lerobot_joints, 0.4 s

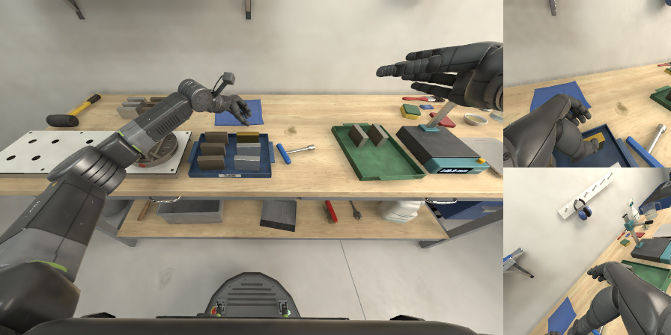R joints 92 79 -47 142 -121 80 -38, 410 -256 355, 74 60 -30, 62 -78 -5, 96, tips 15 -12 123, 21 106 124, 4 106 125, -13 107 122, -28 104 102. L joints 75 26 -64 77 67 -51 54, 637 19 99, 0 -61 -79, -100 6 -5, 38, tips 15 -20 124, 21 -73 125, 4 -73 126, -12 -74 122, -27 -76 109. Torso joints 306. Camera 86 -1 461, 65 1 -76, 1 -100 0
{"right_j1.pos": 91.7, "right_j2.pos": 79.1, "right_j3.pos": -46.7, "right_j4.pos": 142.1, "right_j5.pos": -120.9, "right_j6.pos": 80.0, "right_j7.pos": -37.7, "right_grip.pos": 100, "right_thumb_x.pos": 14.9, "right_thumb_y.pos": -12.0, "right_thumb_z.pos": 123.1, "right_index_x.pos": 21.1, "right_index_y.pos": 105.6, "right_index_z.pos": 124.2, "right_middle_x.pos": 3.9, "right_middle_y.pos": 106.3, "right_middle_z.pos": 125.3, "right_ring_x.pos": -12.6, "right_ring_y.pos": 106.7, "right_ring_z.pos": 121.6, "right_little_x.pos": -28.2, "right_little_y.pos": 104.3, "right_little_z.pos": 102.2, "left_j1.pos": 74.8, "left_j2.pos": 26.4, "left_j3.pos": -63.8, "left_j4.pos": 77.1, "left_j5.pos": 66.9, "left_j6.pos": -50.6, "left_j7.pos": 54.1, "left_grip.pos": 40, "left_thumb_x.pos": 15.1, "left_thumb_y.pos": -20.3, "left_thumb_z.pos": 124.2, "left_index_x.pos": 20.9, "left_index_y.pos": -73.4, "left_index_z.pos": 125.4, "left_middle_x.pos": 4.1, "left_middle_y.pos": -73.3, "left_middle_z.pos": 125.6, "left_ring_x.pos": -12.5, "left_ring_y.pos": -73.9, "left_ring_z.pos": 121.6, "left_little_x.pos": -27.4, "left_little_y.pos": -76.4, "left_little_z.pos": 109.1, "t1.pos": 305.7}

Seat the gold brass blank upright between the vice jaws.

{"right_j1.pos": 91.8, "right_j2.pos": 79.1, "right_j3.pos": -46.7, "right_j4.pos": 142.1, "right_j5.pos": -120.8, "right_j6.pos": 80.0, "right_j7.pos": -37.7, "right_grip.pos": 100, "right_thumb_x.pos": 14.9, "right_thumb_y.pos": -12.0, "right_thumb_z.pos": 123.1, "right_index_x.pos": 21.1, "right_index_y.pos": 105.6, "right_index_z.pos": 124.3, "right_middle_x.pos": 3.9, "right_middle_y.pos": 106.3, "right_middle_z.pos": 125.3, "right_ring_x.pos": -12.6, "right_ring_y.pos": 106.7, "right_ring_z.pos": 121.6, "right_little_x.pos": -28.2, "right_little_y.pos": 104.3, "right_little_z.pos": 102.2, "left_j1.pos": 69.7, "left_j2.pos": 26.3, "left_j3.pos": -64.3, "left_j4.pos": 75.3, "left_j5.pos": 65.2, "left_j6.pos": -45.7, "left_j7.pos": 51.6, "left_grip.pos": 40, "left_thumb_x.pos": 15.3, "left_thumb_y.pos": -19.7, "left_thumb_z.pos": 124.5, "left_index_x.pos": 20.9, "left_index_y.pos": -73.9, "left_index_z.pos": 125.5, "left_middle_x.pos": 4.1, "left_middle_y.pos": -73.9, "left_middle_z.pos": 124.8, "left_ring_x.pos": -12.5, "left_ring_y.pos": -73.9, "left_ring_z.pos": 121.7, "left_little_x.pos": -27.3, "left_little_y.pos": -76.5, "left_little_z.pos": 109.2, "t1.pos": 305.6}
